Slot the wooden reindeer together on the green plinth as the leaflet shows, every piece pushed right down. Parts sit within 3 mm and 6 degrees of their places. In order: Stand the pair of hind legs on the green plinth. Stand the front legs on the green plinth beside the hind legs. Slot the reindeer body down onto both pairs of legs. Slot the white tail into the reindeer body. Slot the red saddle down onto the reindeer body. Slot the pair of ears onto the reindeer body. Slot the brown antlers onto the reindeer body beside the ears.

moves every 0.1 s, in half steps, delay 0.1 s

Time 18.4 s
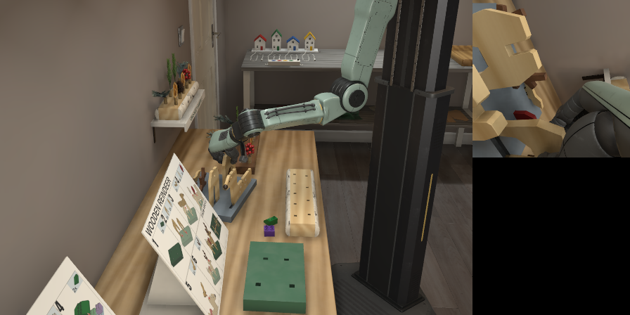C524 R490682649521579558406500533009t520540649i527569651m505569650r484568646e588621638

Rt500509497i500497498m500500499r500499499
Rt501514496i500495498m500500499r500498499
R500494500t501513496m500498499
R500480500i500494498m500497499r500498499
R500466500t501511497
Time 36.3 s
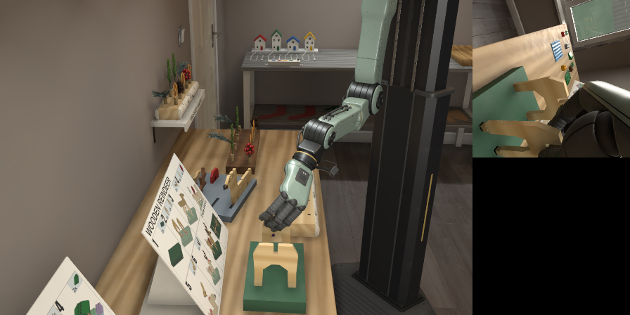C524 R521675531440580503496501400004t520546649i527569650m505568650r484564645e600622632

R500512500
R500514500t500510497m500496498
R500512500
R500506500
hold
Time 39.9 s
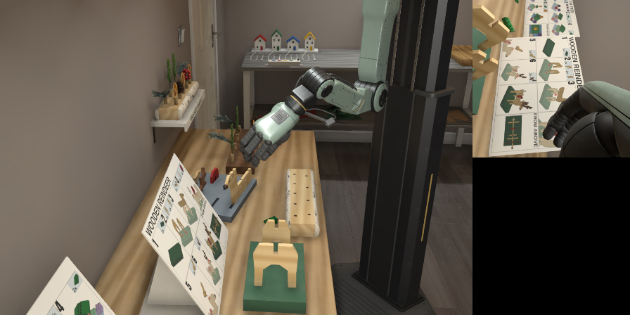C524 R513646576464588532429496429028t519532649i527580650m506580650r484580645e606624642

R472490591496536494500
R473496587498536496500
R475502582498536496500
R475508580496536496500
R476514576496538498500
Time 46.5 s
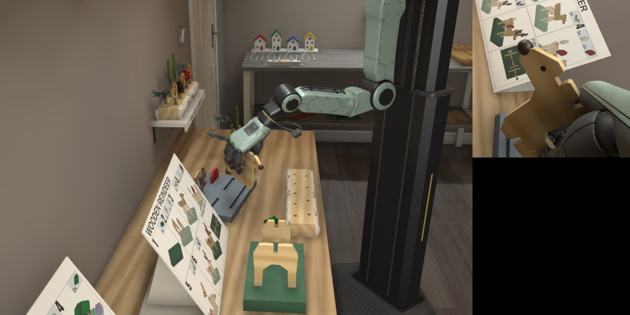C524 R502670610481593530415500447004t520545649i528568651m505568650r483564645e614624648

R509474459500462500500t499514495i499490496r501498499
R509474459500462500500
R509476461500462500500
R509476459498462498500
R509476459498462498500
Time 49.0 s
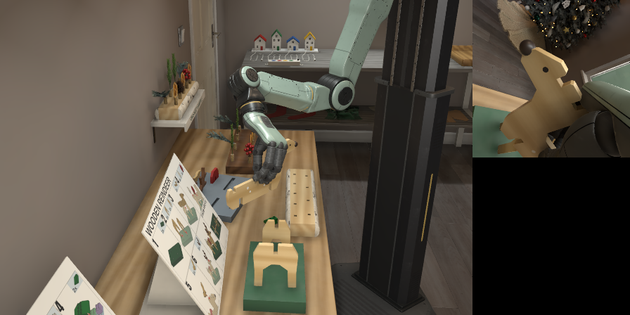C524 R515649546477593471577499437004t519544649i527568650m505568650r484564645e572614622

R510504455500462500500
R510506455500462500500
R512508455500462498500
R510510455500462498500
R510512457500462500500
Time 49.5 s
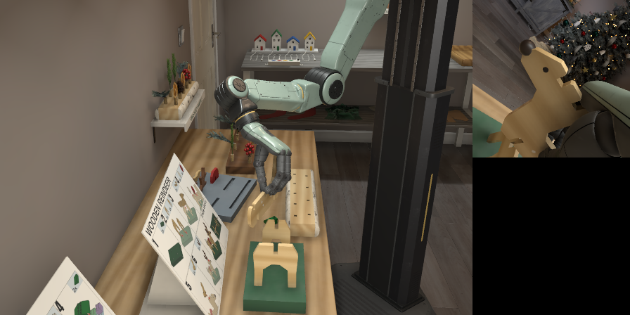C524 R518651534489593465594498466004t519544649i527568650m505568650r484564645e563607612

R510516457500464500500
R509518463502466498500
R508518471502472498500
R505512484500482500500
hold
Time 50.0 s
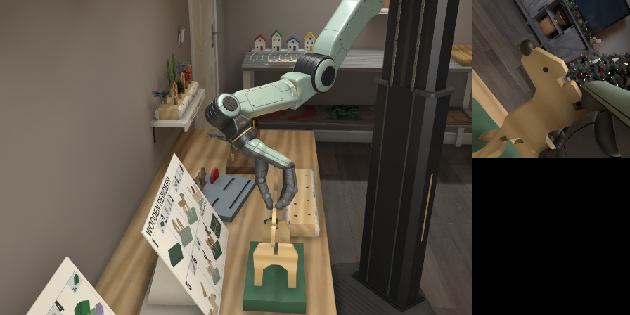C524 R521656524501593464600497496004t519544649i527568650m505568650r484564645e554593598

hold
hold
R500500500
R502506500
R504512502496504498500
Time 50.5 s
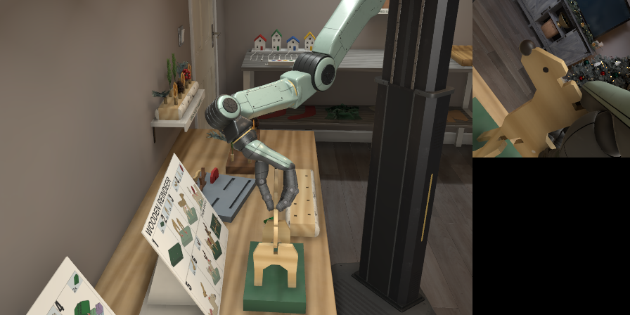C524 R521656523501593464600498498004t519544649i527568650m505568650r484564645e553591597

R504516504496506496500
R500516504
R500516502
R500520500
R500524498
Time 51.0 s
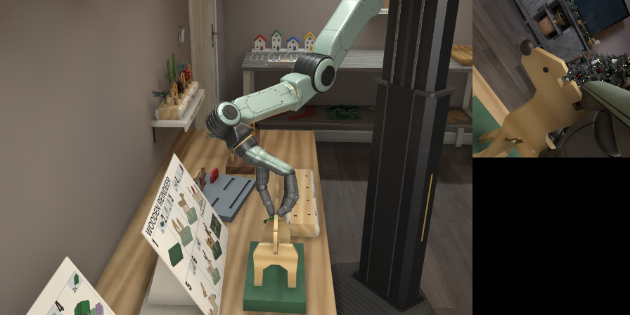C524 R522661524502592462600496495004t519544649i527568650m505568650r484564645e554592598

R500528500
R500530502
R500528502
R500524500
R500520500
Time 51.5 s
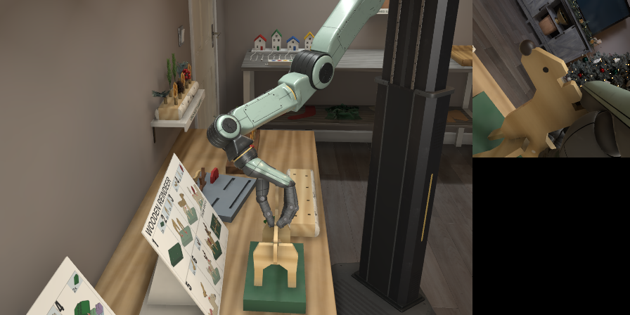C524 R522669524502592462600496495004t519544649i527568650m505568650r484564645e551589596

R500514500
hold
hold
hold
Rt501511497i500493498r500499499
Rt500504499i500498499m500499500r500499500
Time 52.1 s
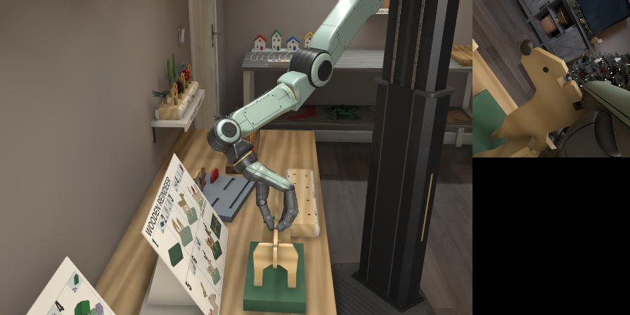C524 R522671524502592461600496495004t519544649i527568650m505568650r484564645e551588595

Rt500499500i500501500m500501500r500501500
hold
Rt500499500i500501500m500501500r500501500
Rt500499500m500502500r500502500
Rt500497500i500503500m500503500r500504500
Rt500493499i500506500m500507500r500507500
Ri500507499m500507500r500512500
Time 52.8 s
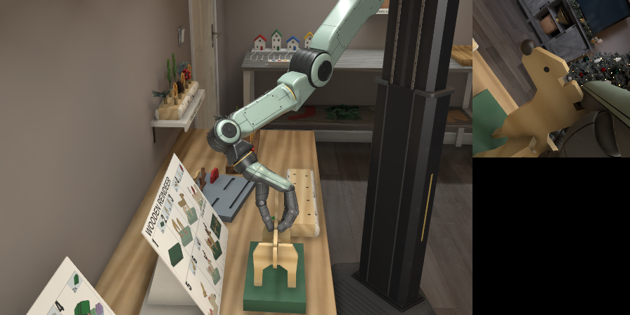C524 R522671524502592462600496495010t519541649i527570650m505571650r484567645e551588595

Rm500505500r500509500
Ri500502500m500501500
Rt501500500
R500498500
R500482500
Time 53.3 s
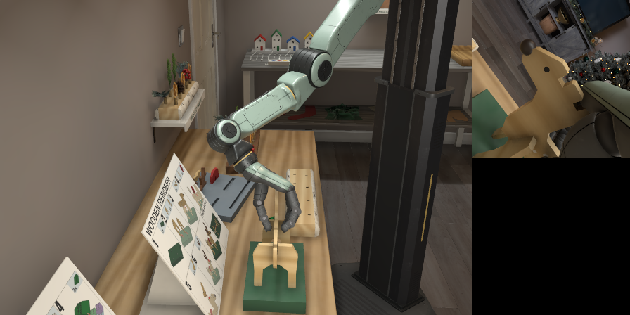C524 R522671524502592462600496495022t519535648i528577650m505577650r484578645e551588595

R500466500
R500458500
R502456500
R502460500
R500466500
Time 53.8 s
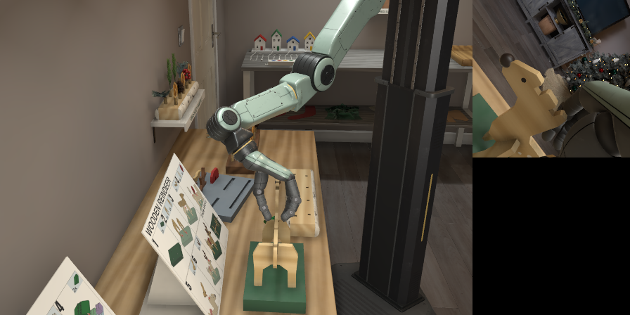C524 R522662524501592462600496495022t520536648i527577650m505576650r484578645e553592598

R500478500
R500494500
hold
hold
hold
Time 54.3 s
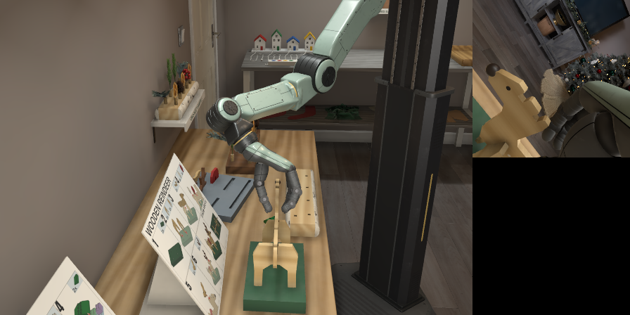C524 R522657524502592462600496495022t520536648i527577650m505576650r484578645e554593598

Rt500495502i499507502m500496497r500499500
Rt499480503i497523503m501483483r501486492
Rt500465502i495537501m502478463r502474472
Rt500459498i493538497m502482451r502472448
Rt501470496i495526495m502492463r502484449
Rr501496468
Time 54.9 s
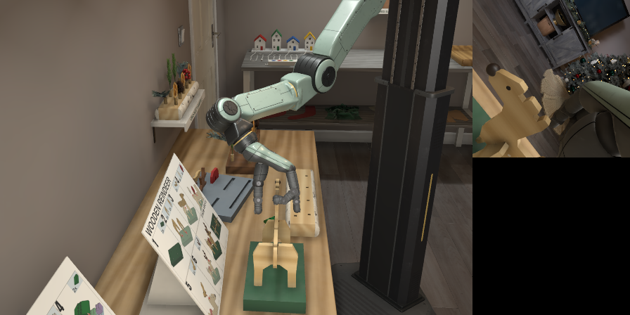C524 R522657524502592462600496495061t519503651i523613652m507553613r486551615e554593598

Rt500494498m500499493r500502486
Rm500501495r500502494
R500498500t500501500i500499500m500501496
R500492500502510498500t500505501i500495501
R500486502502522496500t500508501i500492501m500500499
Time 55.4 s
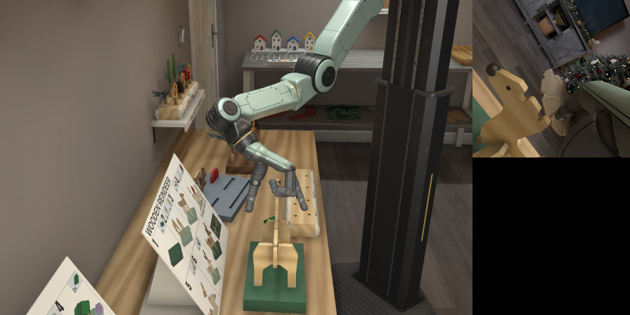C524 R522657524502592462600496494081t520488648i520624649m508552590r487549580e554594599

R499482506501532494500t500510501i500490501
R497480508503536492500t500511500i500490500
R495480512503536492500t500511500i500490500
R491482515503536492500t500511500i500490500
R489484517503536490500t500511500i500490500
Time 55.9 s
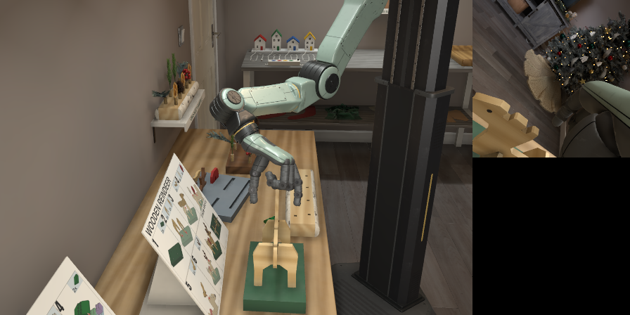C524 R521652526497594465594491466059t520503649i520609650m508552590r487549580e559601605

R488484519501536492500t500511500i500489500
R486484523501538492500t500511500i500489500
R486484525503536492500t500510500i500489500
R484486529503536490500t500509500i500489500
R481488532501536490500t500509500i500489500
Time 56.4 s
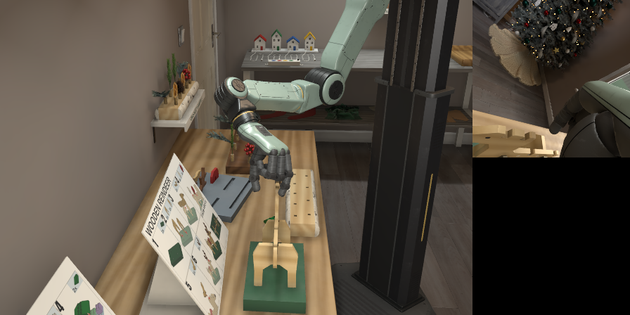C524 R517648532493595470575485436035t520519649i520593650m508552590r487549580e564608614

R479492534501536492500t500509500i501489500
R477492536501536492500t500509500i500496500
R477492538501536490500t500504500i500495500
R475492540501536490500t500503500
R472496543501536490500t500500499i500499500
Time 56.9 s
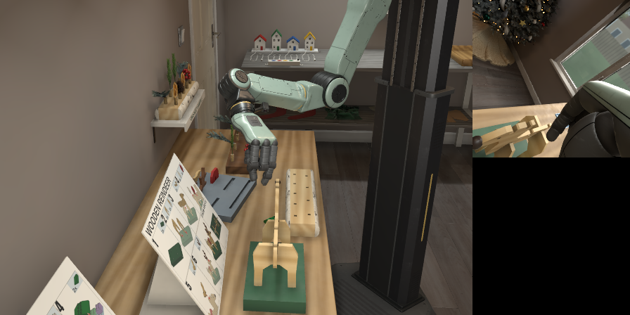C524 R511645542492596474546480414016t520531649i520581650m508552590r487549580e569613623

R472496543501536492500t500506499i501495499m500500498r500500498
R472498545501536492500t500502500i500499500m500501500r500500499
R468500549501536490500t500502500i500497500m499500500
R468502549499536490500t500506499i500493499m500500498r500500498
R466502551499536490500t500499500i499500500m500500501r500500501
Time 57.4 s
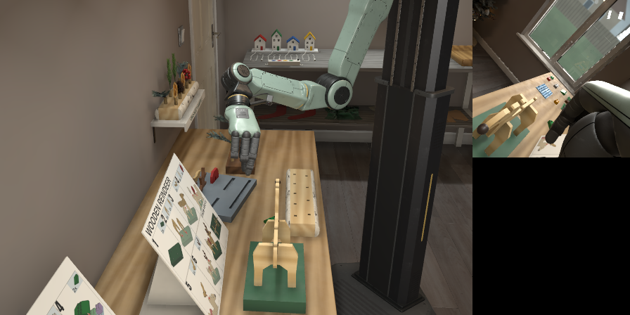C524 R502644556493597477508478403011t520535648i521576650m508553589r487549579e575617632

R464504553499536490500t500499500i500503500
R464504553499536490500m500500502
R464508553497536490500t500499501
R463510555497536492500
R461512558497536492500
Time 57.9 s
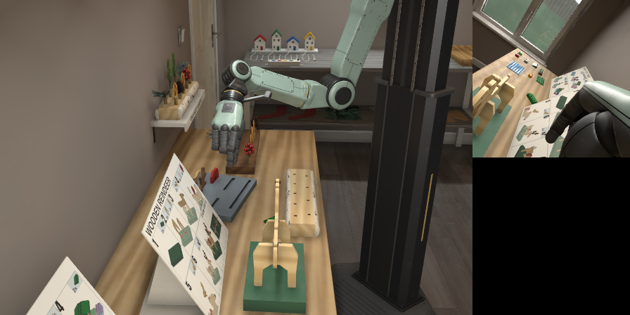C524 R493645569495597477475477406011t520535648i521577650m508553590r487549580e578618636

R461512558497536490500
R461516558497538490500
R461516558497536492500
R459518560495536492500
R459520560495536492500
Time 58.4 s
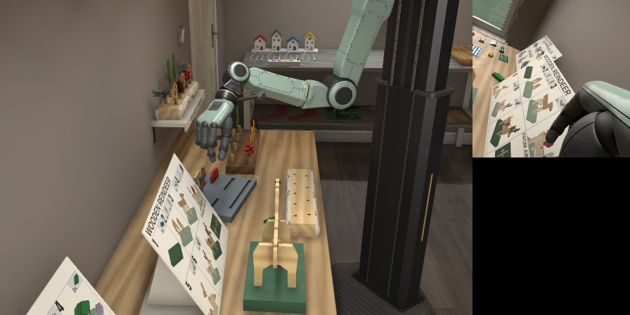C524 R481649587496597475439477424011t520535649i521577650m508553590r487549580e581620641

R459524558495536492500
R459526558495538492500
R461528558495538492500
R461530556495536492500
R460532554495536492500
